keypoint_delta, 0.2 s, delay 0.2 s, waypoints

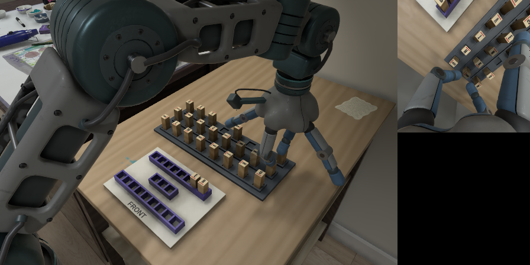R 150 419 420, -1 100 0, 68 1 73, 22, tips 0 -20 158, 123 0 139, 0 21 158, -124 0 138. Base. Camera 499, -2 65 76, 100 3 0

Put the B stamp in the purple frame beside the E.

R504503501504500503498500496t500501499i500500500m500500500r500500500 B500500500
